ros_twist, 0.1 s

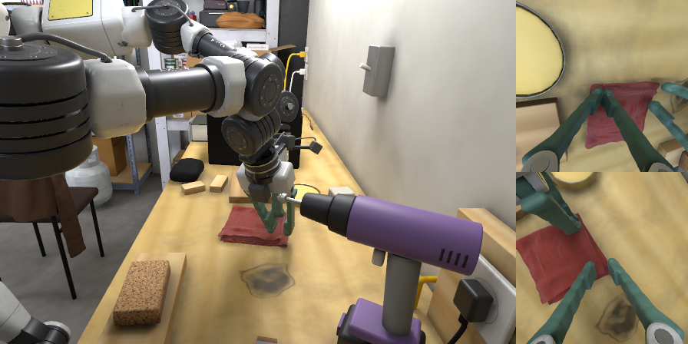R 725 46 934, 25 27 -93, 89 -44 12, 22. L 727 150 907, 2 -28 -96, -17 -95 27, 0. Camera 662 -543 1309, 2 92 -39, 100 -1 2

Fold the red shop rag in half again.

right_twist: {linear: {x: 0.005, y: 0.003, z: 0.000}, angular: {x: 0.02, y: -0.03, z: -0.03}}
right_gripper: {position: 0.022}
left_twist: {linear: {x: 0.000, y: 0.001, z: 0.000}, angular: {x: 0.00, y: 0.00, z: 0.00}}
left_gripper: {position: 0.000}
